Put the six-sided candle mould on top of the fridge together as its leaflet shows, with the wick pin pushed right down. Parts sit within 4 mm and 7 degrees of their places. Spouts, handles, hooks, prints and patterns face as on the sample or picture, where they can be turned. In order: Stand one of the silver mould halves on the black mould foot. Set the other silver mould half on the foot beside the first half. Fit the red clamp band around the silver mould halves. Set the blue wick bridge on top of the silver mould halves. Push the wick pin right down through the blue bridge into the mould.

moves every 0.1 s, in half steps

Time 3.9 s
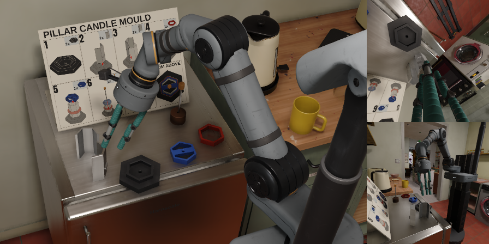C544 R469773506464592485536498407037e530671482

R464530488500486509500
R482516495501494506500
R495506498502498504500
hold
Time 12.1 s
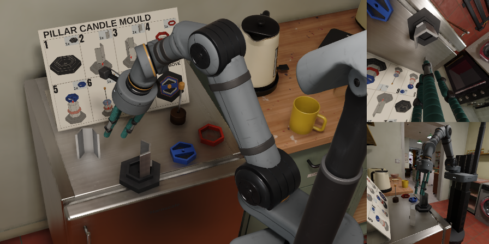C544 R470772518469593519518525405037e526667471

R442518526521522497500
R461520522516518497500
R480518513512512497500
R493510510
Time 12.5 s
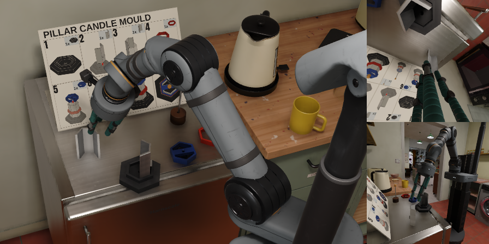C544 R461775522474591532507535406037e514673466

R499504503
hold
hold
R495518509
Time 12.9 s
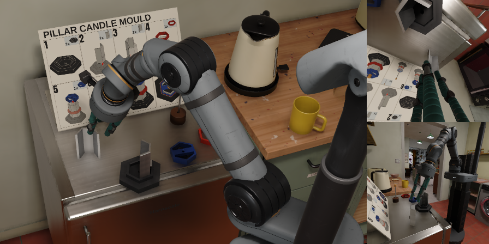C544 R461776523475591534506536407037e514674466

R490538517
R488550523500502500500
R489548520500502500463
R490534513
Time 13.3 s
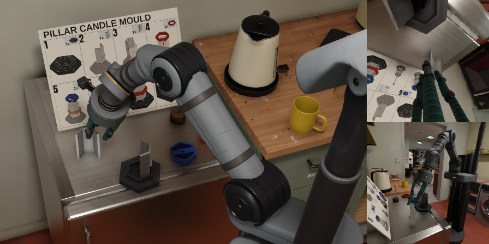C544 R458785527476591534505536407037e510681471

R494518507
R497508503
R500502500
hold
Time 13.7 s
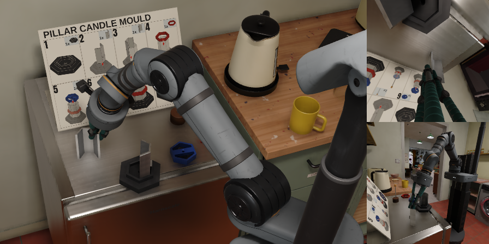C544 R458788528476591534505536407013e509683472

hold
hold
R500488500
R500476500500498500500
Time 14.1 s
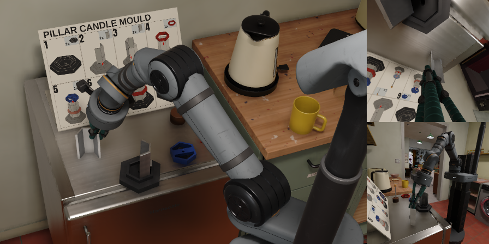C544 R458787528476591534505536407010e509683472

R502472499500486500500
R503474497500472500500
R511478495498464501500
R516478493498462501500
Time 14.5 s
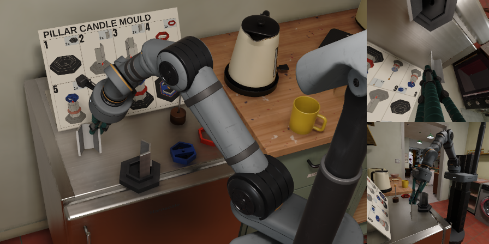C544 R459782527471591530521536409010e514678474

R519480489498462501500
R520484487498460501500
R523488488498460501500
R526490489498460501500
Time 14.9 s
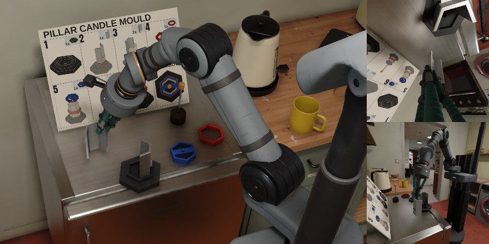C544 R463778524464591520546536419010e524673479

R527490486498460501500
R526492484498460501500
R527494486498460501500e545502528
R527496488498460501500
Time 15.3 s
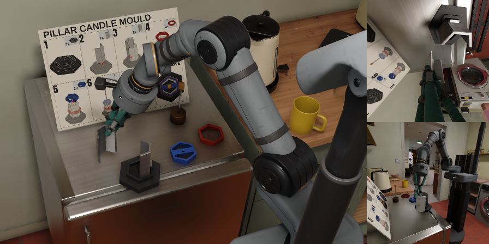C544 R469776522459591508568536436010e533672484

R529496487496460502500
R527498488498462501500
R527498486498462501500
R529500487500460500500
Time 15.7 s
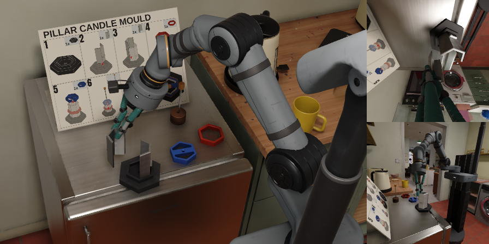C544 R475776519458591495583536457010e539674489

R530502489500460500500
R529504491498462501500
R526508490497464499500
R523508492500466500500
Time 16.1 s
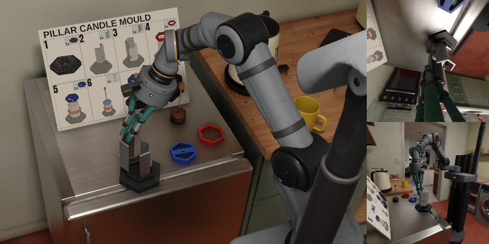C544 R481777517462591483592536483010e542676493

R518508496500474500500
R512504497500484500500
R506504499
R502500499500498500500
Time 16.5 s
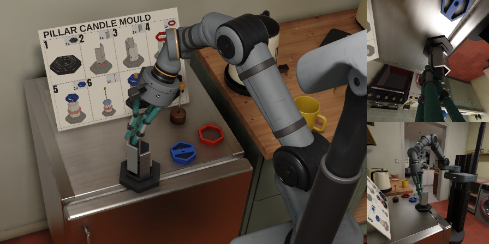C544 R484778516464591479593536495010e543678495

R500500500
hold
hold
R504506500
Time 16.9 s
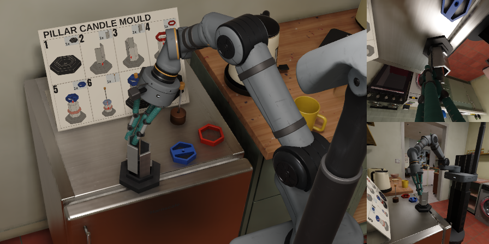C544 R484778516464591478593536496010e543678495

R509512500498500501500
R509514500
R504516500
R502516499
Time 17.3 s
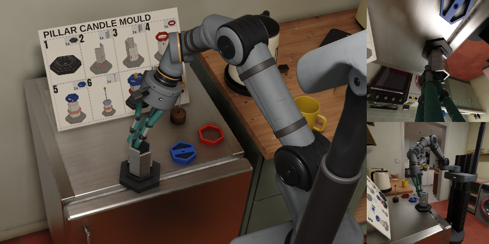C544 R485781516464590477593536495010e543680497

R501516497
R500514500
R501510502
R500506500
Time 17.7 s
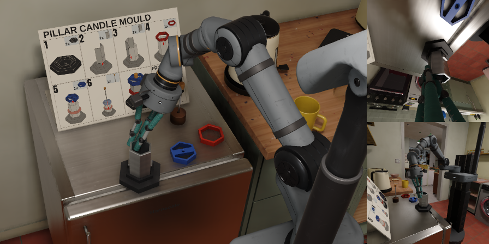C544 R485784516464590477593536495010e542681497

hold
R500504500
hold
R500504500500500500515
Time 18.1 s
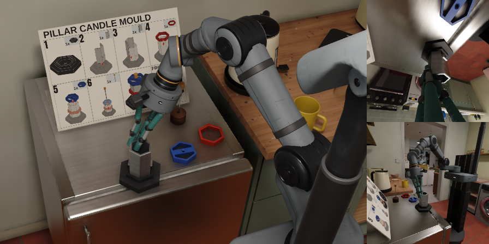C544 R485784516464591478593536495010e542681497

hold
R500502500
hold
hold
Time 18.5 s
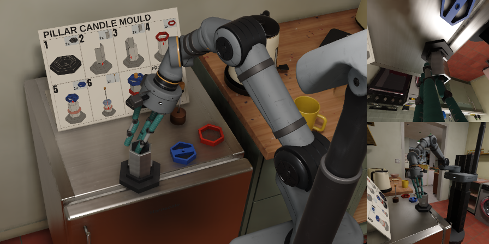C544 R485784516464591478593536495025e542681497

R500498500
hold
hold
R503490503
R509478505
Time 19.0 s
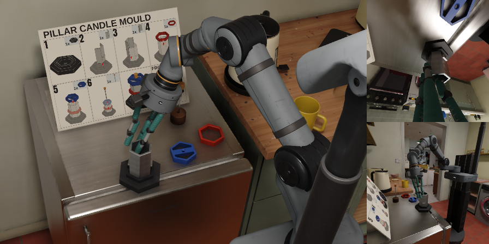C544 R485783516464591478593536496025e543680497

R515466509
R521460513502500499540
R538456522504498494540
R559458535506494489540
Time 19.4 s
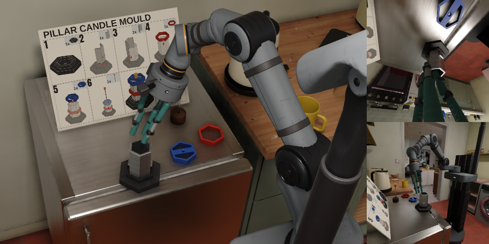C544 R491775519465591479594535497033e547676496

R576478547509492485540
R585504554511492484540
R588524555512492484540
R585534554512492484534
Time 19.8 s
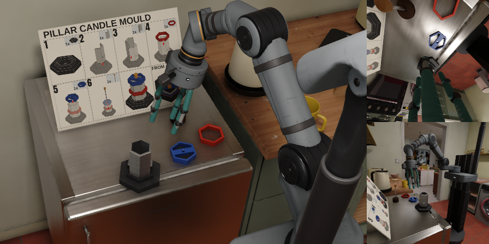C544 R508774531476596485597524504068e553675498

R585540552510490483500
R583544553511490484500
R580548552512492484500
R579552548512492484500
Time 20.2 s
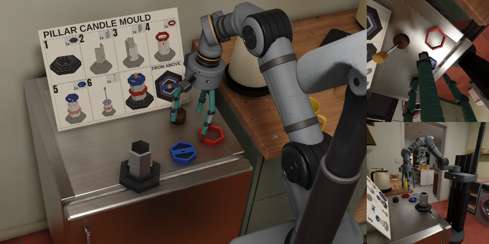C544 R526783542489599492598512513093e558679504

R570554543512492484500
R558552537511494486500
R538542527509496490500
R521530513506496493500
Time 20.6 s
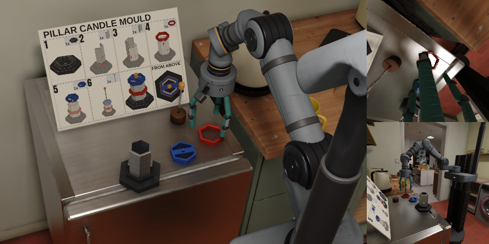C544 R538793550498600498598503517093e559685509

R506516504
R500504500
hold
hold
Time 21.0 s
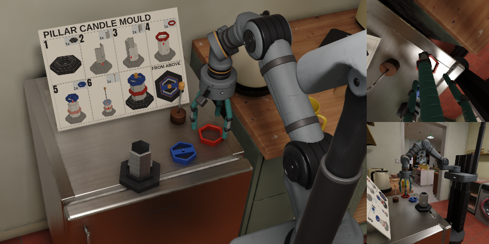C544 R539796551500600500598500519093e559686509

R501514502
R502530504
R502540504502502499500
R499540503502502499460
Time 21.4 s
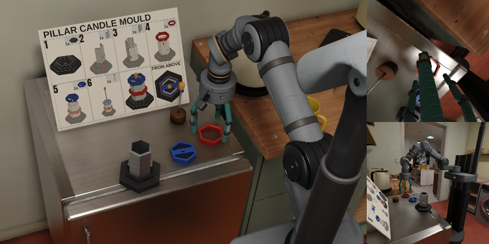C544 R540801552500600500598500518093e558689511

R499530498500500500460
R500516500500500500460
R500506500501500502460
R500502500501500502460
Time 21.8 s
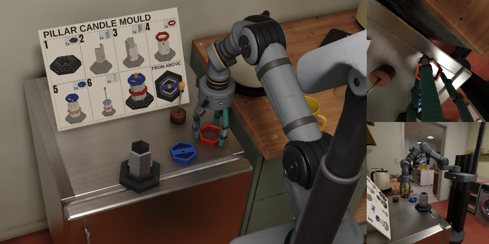C544 R539806552500600500598500518071e558692512

R500500500500500500490
R500500500500500500490
R498500501500500500490
R500500500
hold
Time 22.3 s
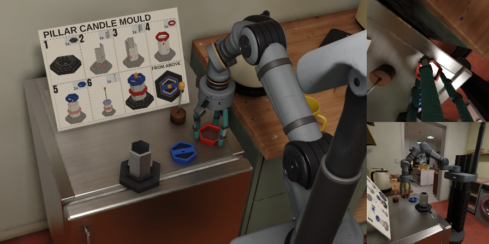C544 R539806551500600500598500518069e558692512

hold
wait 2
R500488500
R497474497
R483456486500502500500
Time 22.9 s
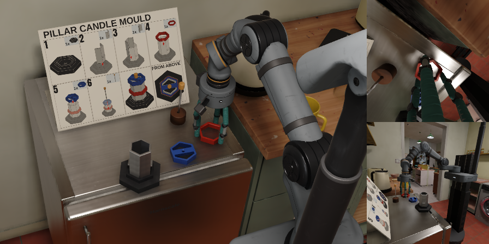C544 R539804552500600500598500518069e558690511

R465442472500504500500
R449434459499506498500
R439436451499506498500
R432442445497508499500
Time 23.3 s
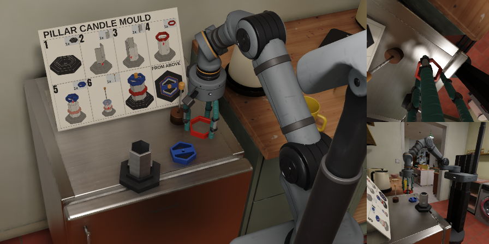C544 R529790543500600501599500514069e553680503

R431446443497508499500
R429448444498506501500
R426450443500506500500
R426452441500508500500
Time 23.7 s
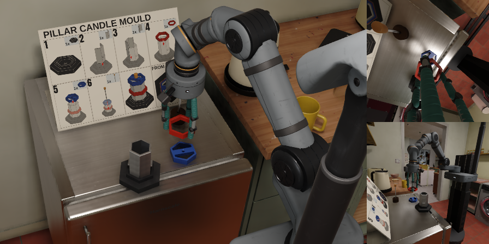C544 R514778531500600500600500509069e545673492

R426456441500508500500
R423462440498506501500
R425468439497506499500
R429486444500506500500
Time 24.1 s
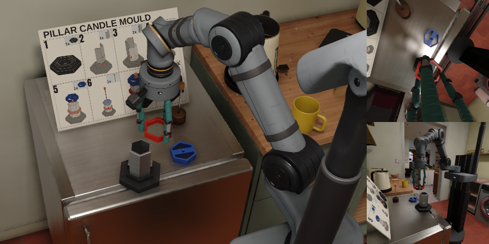C544 R498770517500600500600500503069e537669483

R439506453500506500500
R462520469498504501500
R484526488
R497518499
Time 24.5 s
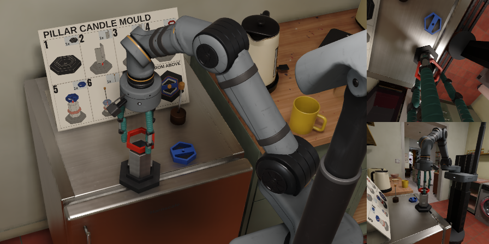C544 R489773510501600499600499500069e530671479

hold
hold
hold
R499506498502502499500
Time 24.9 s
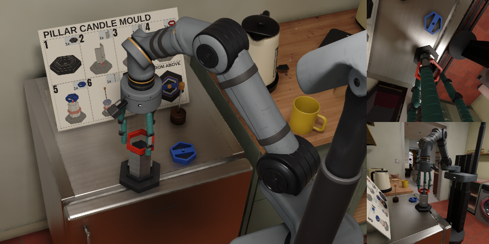C544 R489774510500600499600500500069e530671480

R498512496503502501500
R500514496
R500512500
R501514502
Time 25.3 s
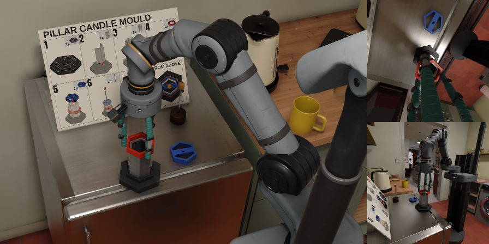C544 R489776509500600501600500499069e530672479

R501516502
R500516500
R500518500
R500520500
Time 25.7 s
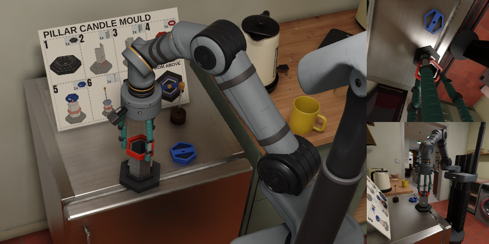C544 R489779510499600501600501499069e529673480

R500518500
hold
hold
hold
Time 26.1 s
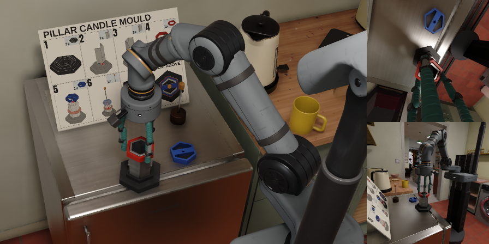C544 R489780510500600501600500499069e528673481

R500516500
R500528500
R502538499e495522513
R502540499
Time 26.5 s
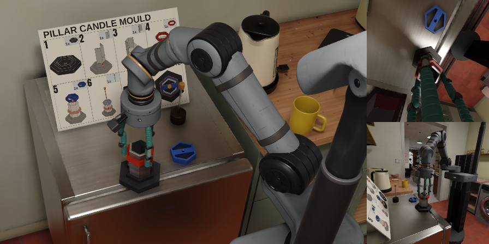C544 R489785510500600501600500499069e528675482

R500540500
R500538500
R500532500
R500524500
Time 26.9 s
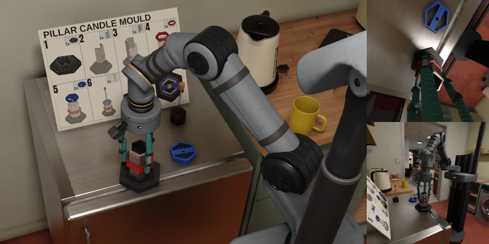C544 R489791510500600501600500499069e526679484

hold
hold
R502506499500500500512
R502502499
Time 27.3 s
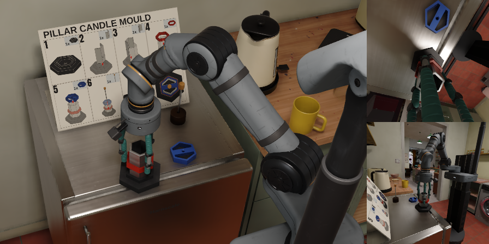C544 R489791510500600501600500499070e526679484

hold
R499498498
hold
hold
hold
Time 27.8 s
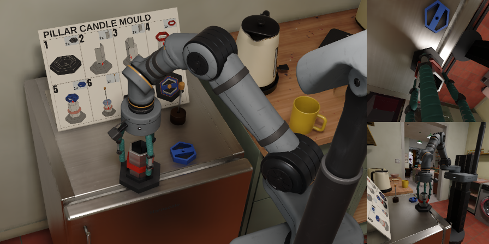C544 R489792509500600501600500499082e526679484

R500476500
R500450500
R501428502
R503422503500498500508
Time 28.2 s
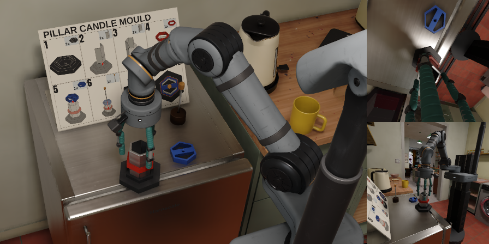C544 R489782510499600501600501500082e529674481

R516434512499494498500
R536452528499490498500
R561474543497488499500
R579494554497486499500
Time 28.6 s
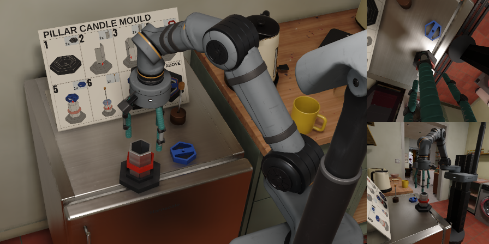C544 R496771515500600500600500506090e537669482

R583514557500484500500
R577532555500482500500
R565552548499482498500
R555570539499484498500
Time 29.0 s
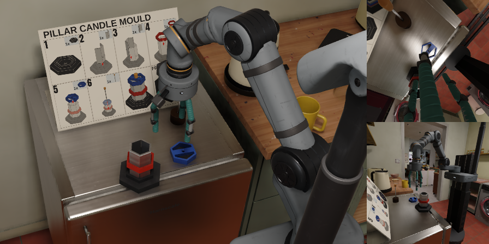C544 R513777527500600500598500519090e545671490

R537578525500486500500
R522576514501488502500
R510558507502490499500
R501538502502494499500
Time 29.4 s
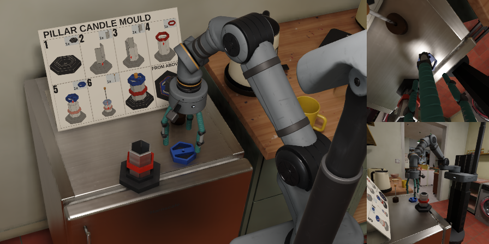C544 R519793531500600499596500528090e545679498

R498518501
hold
hold
hold
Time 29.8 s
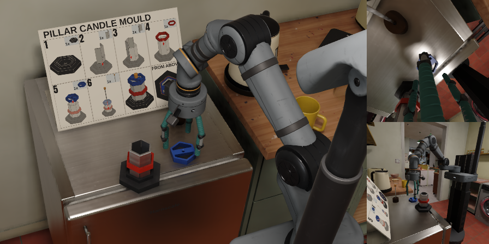C544 R519795531500600500596500529090e545680498

R501516502
R502534504502500499500
R502544504
R500542500500500500460
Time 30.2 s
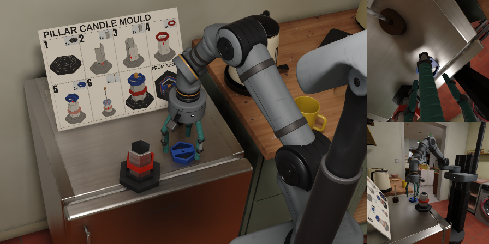C544 R519801531501600501596499529090e543684500

R500530500501500502460
R500518500501500502460
R500508500500500500460
R500502500500500500460
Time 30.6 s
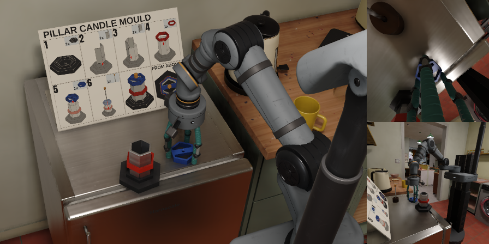C544 R519806531500600501596500529068e542687502

R500500500500500500460
R500500500500500500490
R500500500500500500490
R500500500500500500490
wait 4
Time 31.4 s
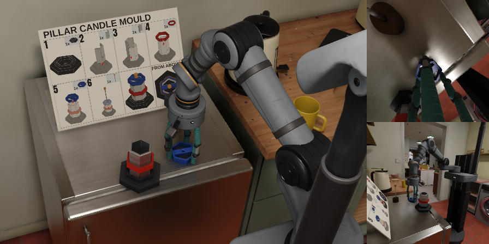C544 R519806531500600501596500529067e542687502

R500488500
R500472500
R497444499500504500500
R494416496500510500500
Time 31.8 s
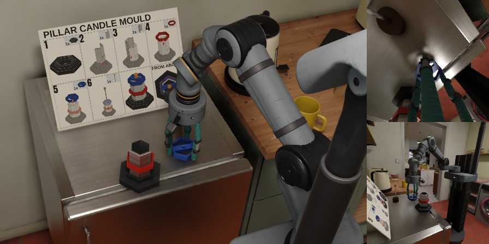C544 R519802531500600501596500529067e544683500

R486400489500514500500
R476398480499516498500
R458404470499516498500
R441418461499516498500
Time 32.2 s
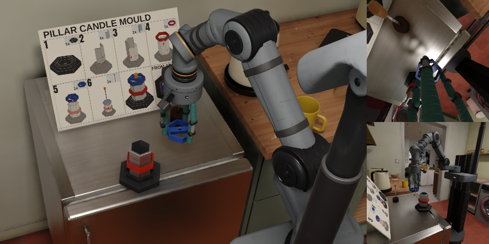C544 R513778527500600501599500517067e545671490

R426440448499516498500
R417462441500516500500
R415488442500514500500
R422506447498512501500
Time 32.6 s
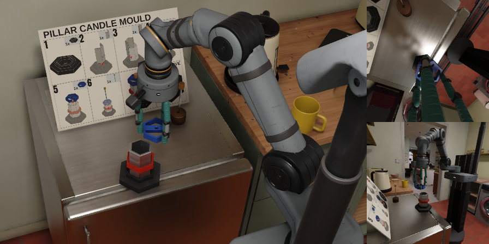C544 R497769515501600501600499505067e536669481

R446520463498510501500
R471524480
R490516491501502502500
hold
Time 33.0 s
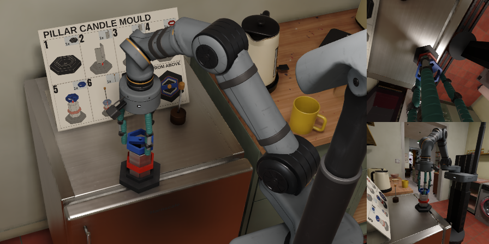C544 R489774510501600500600499501067e530671479

hold
hold
R503506501
R503512501500502500500
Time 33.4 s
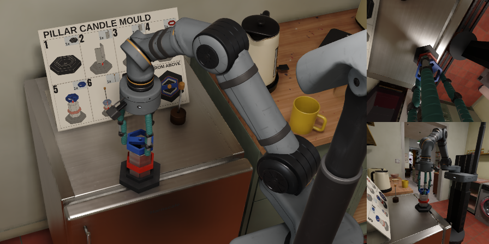C544 R489774510500600501600500501067e530671479

R500514500
R498514501
R500512500
R500512500
